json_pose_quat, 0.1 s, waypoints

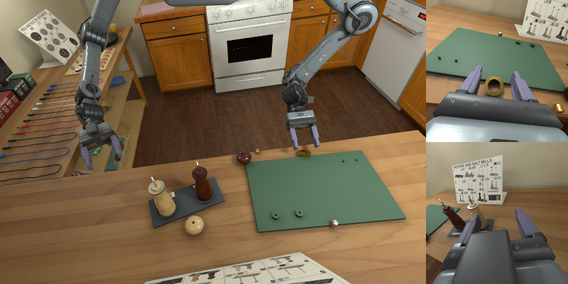R 580 -171 186, 70 69 -18, 70 -71 0, 78. L 279 412 55, 86 32 -39, 34 -94 0, 63. Base. Camera 898 328 686, -64 -28 -71, -29 95 -11
{"right": {"position": [0.580, -0.171, 0.186], "rotation": [0.244, -0.709, -0.291, -0.594], "gripper": 0.078}, "left": {"position": [0.279, 0.412, 0.055], "rotation": [0.098, -0.822, -0.144, -0.542], "gripper": 0.063}, "base": [0.000, 0.000, 0.000]}

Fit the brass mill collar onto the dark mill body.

{"right": {"position": [0.581, -0.170, 0.187], "rotation": [0.243, -0.709, -0.292, -0.594]}, "left": {"position": [0.279, 0.412, 0.025], "rotation": [0.095, -0.827, -0.146, -0.534]}}
